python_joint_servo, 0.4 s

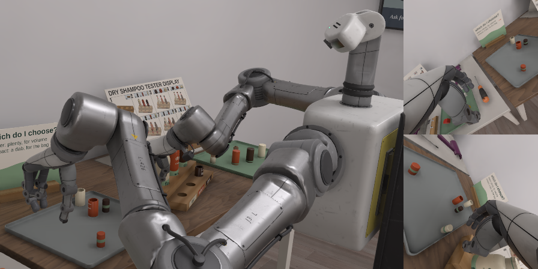R joints 85 34 -90 122 35 -84 78, 586 35 941, 23 -25 -94, 85 51 7, 36, tips 14 24 134, 26 77 135, 7 78 135, -11 43 71. L joints -16 78 36 135 76 -81 34, 446 498 1051, 0 0 -100, -100 1 0, 57, tips 13 -14 134, 26 -87 135, 7 -87 135, -11 -43 71. Torso joints 679. Base. Camera -295 1131 1497, 52 -80 -28, -82 -56 7
right.servo_j([1.487, 0.600, -1.577, 2.137, 0.620, -1.463, 1.358])
right.gripper.move(0.036)
right.move_thumb(0.014, 0.024, 0.134)
right.move_index(0.026, 0.077, 0.135)
right.move_middle(0.007, 0.078, 0.135)
right.move_ring(-0.011, 0.043, 0.071)
left.servo_j([-0.283, 1.368, 0.630, 2.364, 1.319, -1.415, 0.591])
left.gripper.move(0.057)
left.move_thumb(0.013, -0.014, 0.134)
left.move_index(0.026, -0.087, 0.135)
left.move_middle(0.007, -0.087, 0.135)
left.move_ring(-0.011, -0.043, 0.071)
torso.move(0.679)
base.move(0.000, 0.000, 0.000)

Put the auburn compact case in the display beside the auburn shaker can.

right.servo_j([1.543, 0.314, -1.555, 1.746, 0.750, -1.611, 1.488])
right.move_index(0.026, 0.076, 0.135)
left.servo_j([-0.283, 1.367, 0.631, 2.365, 1.319, -1.414, 0.592])
